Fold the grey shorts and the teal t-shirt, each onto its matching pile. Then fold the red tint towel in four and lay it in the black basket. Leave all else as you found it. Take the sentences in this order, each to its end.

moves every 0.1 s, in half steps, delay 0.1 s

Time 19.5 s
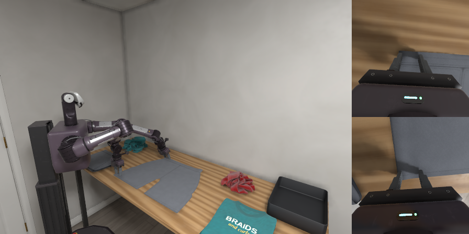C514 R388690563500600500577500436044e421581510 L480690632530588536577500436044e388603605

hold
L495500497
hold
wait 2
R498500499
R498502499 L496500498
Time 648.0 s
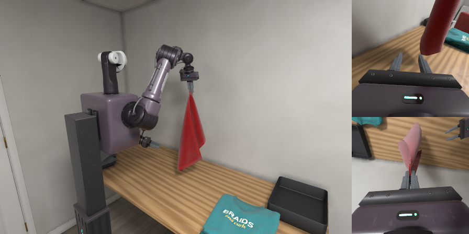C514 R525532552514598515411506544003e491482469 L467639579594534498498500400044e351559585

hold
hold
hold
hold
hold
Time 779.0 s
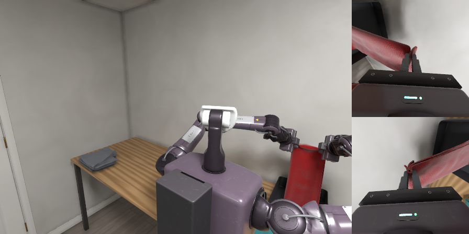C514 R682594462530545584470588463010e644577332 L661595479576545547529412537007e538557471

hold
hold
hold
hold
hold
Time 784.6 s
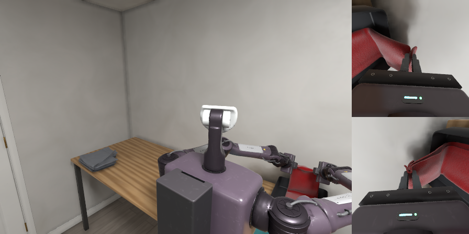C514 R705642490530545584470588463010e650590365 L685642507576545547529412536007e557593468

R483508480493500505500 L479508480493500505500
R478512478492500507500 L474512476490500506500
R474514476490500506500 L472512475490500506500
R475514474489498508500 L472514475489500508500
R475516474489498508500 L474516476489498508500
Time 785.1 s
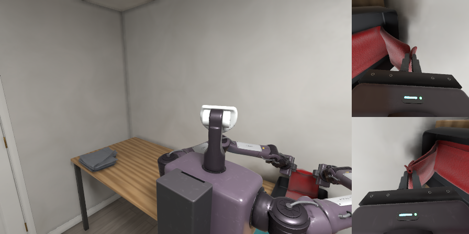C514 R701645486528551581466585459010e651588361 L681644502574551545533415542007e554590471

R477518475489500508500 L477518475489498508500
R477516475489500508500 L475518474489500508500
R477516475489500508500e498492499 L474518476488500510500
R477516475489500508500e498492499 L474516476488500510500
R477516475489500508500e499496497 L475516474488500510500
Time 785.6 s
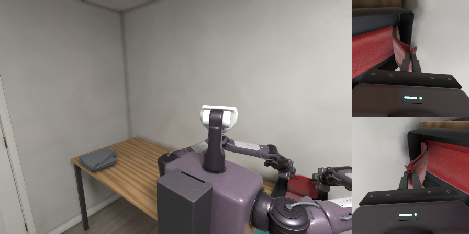C514 R695650478523561575460577450010e651587357 L674650495569562539540424550007e552589474

R477518475488500510500e500500500 L477518475489500508500
R477522475490500511500e500500500 L477522475491500509500
R479522479491500509500 L477522479491500509500
R479522479490500506500 L478522478488500510500
R478522478489500508500 L478522478488500510500
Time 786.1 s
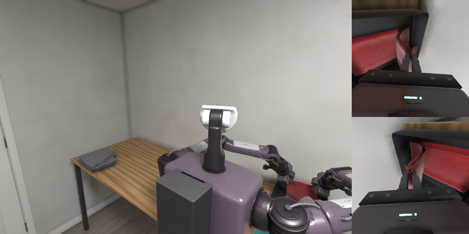C514 R690656471518570569454568443010e650586355 L669656488563570533546432557007e551589475

R479520476489500508500 L478522478489500508500
R479520476489500508500 L478522478489500508500
R479522479489500508500 L478524478489500508500
R480526481489500508500 L479526479489500508500
R480526481489500508500 L480526481488500510500
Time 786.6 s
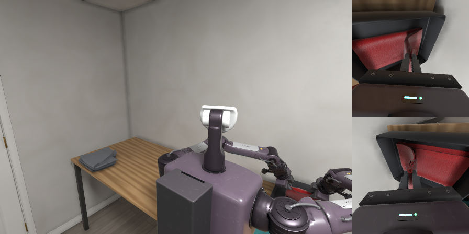C514 R685662466513577562449559437010e650586354 L664662482558577526550441563007e551592476

R480526481491500509500 L480526481488502510500
R482526482491500509500 L480526481491502509500
R486520484492500507500 L483520485492500507500
R488512487494500504500e502510510 L487512489493500505500
R492506494e502512505 L492506494
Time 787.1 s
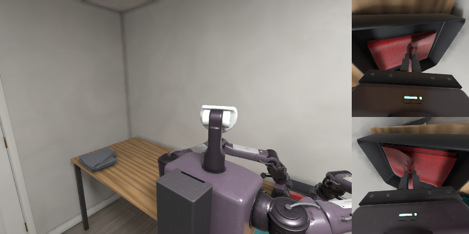C514 R680670460506584555445548432010e651587355 L660670477551584518555452568007e551595476

R496500498
hold
hold
R495502497497500501500 L495502497497500501500
R491508496496498504500 L492508494496500503500
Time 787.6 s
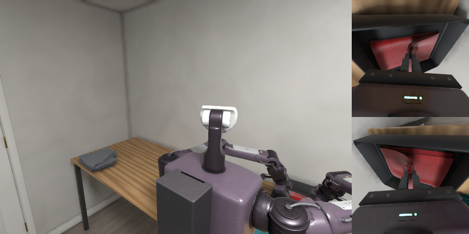C514 R680671459506584553444547432010e651588354 L659671476550585516556454569007e551595476

R488514492493498505500 L488514492494500504500
R487516487493500505500 L487518487493500505500
R487518487492500507500 L485518486492500507500
R487518487492500507500 L485518486492500507500
R487518487493500505500 L486518488492500507500
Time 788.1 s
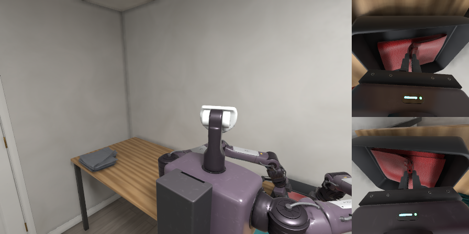C514 R677676457500588547442539428010e651589356 L657676473547588511558460571007e552597476

R485518486493500505500 L486520488490500506500
R487520487492500507500 L485520486492500507500
R486518488493500505500 L486518488492500507500
R489514490494500504500 L487514491
R493508492496500504500 L488510492496500503500
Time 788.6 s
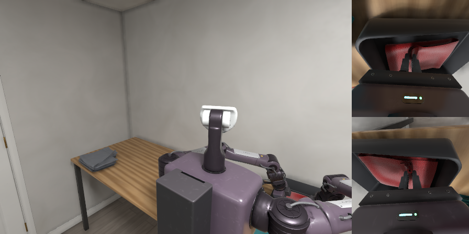C514 R674682453496591542440531426010e651590358 L654682470541591505560469574007e553601475

R494504495 L494504495496500503500
hold
hold
hold
R497496501498500499505
R497496501499500497510 L496496500500500500510
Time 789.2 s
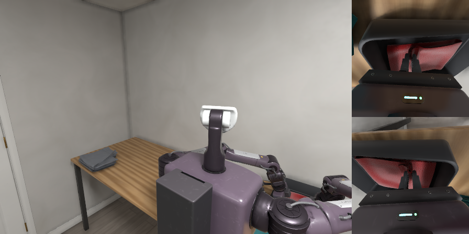C514 R674683453494591540440529426010e651591359 L654683469540591504560471574007e553601474

R496496498501500498507 L494496499
R496494498500500500510 L494496499500500500520
L494494499
R498494499500502500516 L496494500497500501529
R498494499 L496494500
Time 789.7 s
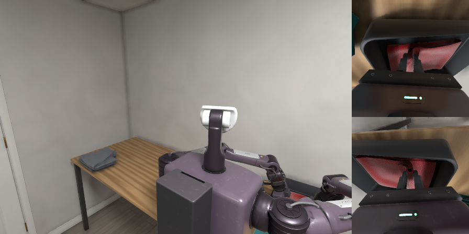C514 R674682453495592540440529425017e651590359 L653682469541591504560470574023e552601475

R498492499501500498528 L496494498500500500509
R496492498 L496492500
R496490498 L495492497
R496488500 L495490497
R495488497497500501503 L494488499500500500503
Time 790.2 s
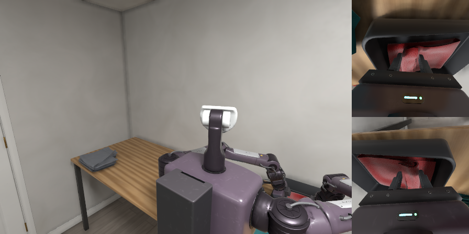C514 R674681452496591540440530426045e651590358 L653681469540591503560471574045e552600475

R493486496 L494484499
R495482497 L495482497497500501500
R496478496e499498506 L494478495e505486494
R496474496499500502500e498488504 L494476495500500500503
R495472497e497484505 L493474496500500500500
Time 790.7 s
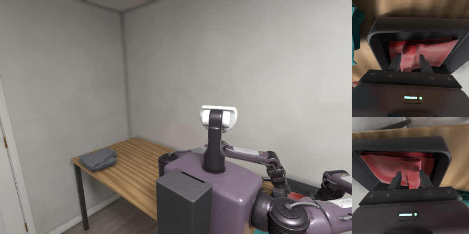C514 R673677452495592539440529426048e651588357 L653677468540592502560472575048e552598476

R493472496499500502504 L495472497499500502500
R493468496497500501500 L495468497
R495462497497500501505 L494462495497500501500
R495458497 L493456496
R495454497497500501500 L493454496497500501503
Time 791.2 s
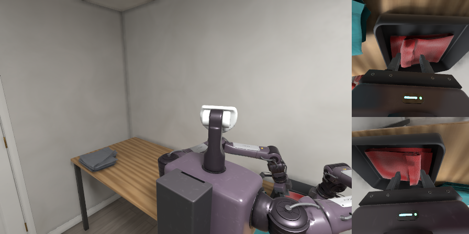C514 R673668451494592538439527425053e650584356 L652668467539592502560473575051e551593476

R495450497 L495452497
R495452497499500502500 L495454497499500502504
R496464496 L495462497499500502500
R496472498 L495474497499500502500
L496486498
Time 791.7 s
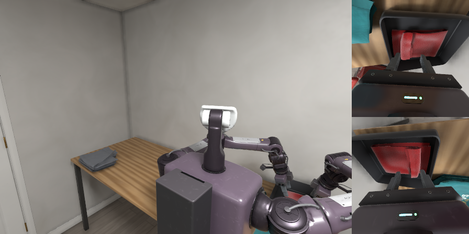C514 R672657450493593537439525425053e649580355 L651656467538593500561475575055e551587475

R496494500
R498498499498500499500
hold
R496498500
R496498500500500500497 L493498501500500500505
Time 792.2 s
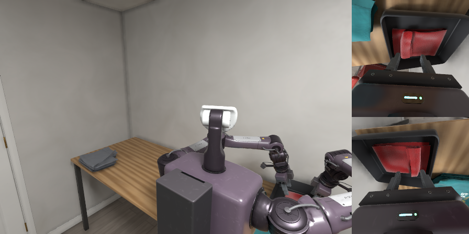C514 R672655450493593536439525425053e649579355 L651655466537593500561476575055e551586475

R496500504497500501500 L486494506501500498500
R495504511494500499500 L476488513501500498515
R491508518492500498500 L464482522502500496500
R488510523489502499500 L454478529504500497525
R489510526487502498480 L450478529504500497500e460482536
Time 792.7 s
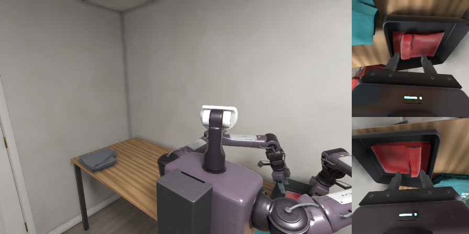C514 R671656452493594533439522424050e648578360 L647653469539592501560474575068e546585480

R489512526487502498470 L453478528504500496509e458486535
R490512524487502498500 L456480530504500496500e459496533
R489514526487500498492 L458482530504500497506e462494528
R486518533487500498500 L458480535504500497500
R482522540487502496495 L459480538504500497507
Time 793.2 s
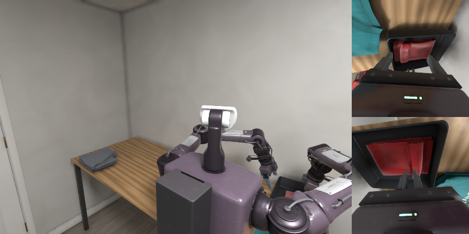C514 R669660460494598521438513423014e645577376 L635647478542591505559469574095e533582490

R479524541485502495500 L457482537504500497500
R479524541487500496492 L458484535504500497506
R483526534486500497500 L465488530504500496500
R487526525486502497500 L472490524
R490524515490502497500 L481494515503500499500
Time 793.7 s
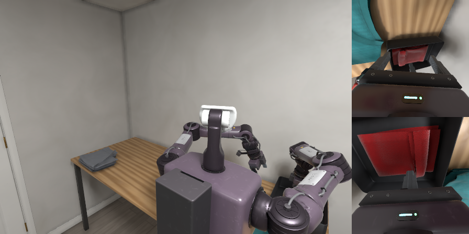C514 R665667471498600507438504422000e636581398 L624643487545589508558464573108e521581497

R493524505495500497500 L487496507
R498524499 L492498503
R498522499498500499500 L495498502
R496522498 L495500502
R496520498498500499500 L494500504
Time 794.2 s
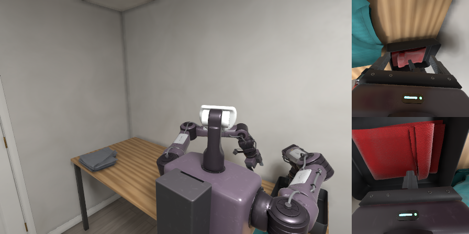C514 R664674474499600501437500422000e630587407 L621642490545589509558463572108e517581498

R496516498 L495498502
R495512497 L496498500
L496498498
R498500495
hold
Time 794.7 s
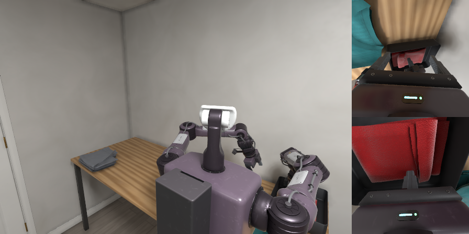C514 R663679474500600500437500422000e629590408 L620642491545589509558463572108e516581499

hold
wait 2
R496500494 L499498497
L500498496
R496498494
hold
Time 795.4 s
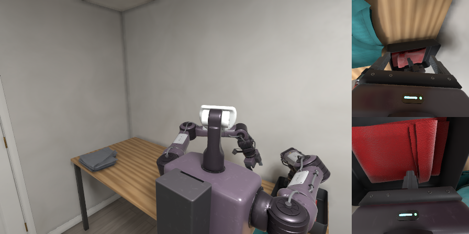C514 R663679474500600500437500422000e630590408 L620642491545589509558463572108e517581499

hold
hold
R496502496
R496508496
R496514496e490512511
R496516496e491508509
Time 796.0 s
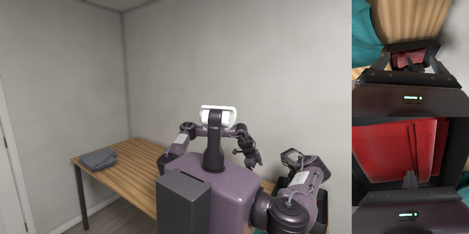C514 R663680474500600500437500422000e630590407 L620642491545589509558463572108e517581499

R493516496e491516509
R491514496498500499500e494522513
R492510494e497520510 L499498497501500498500
R493508492
R492504489
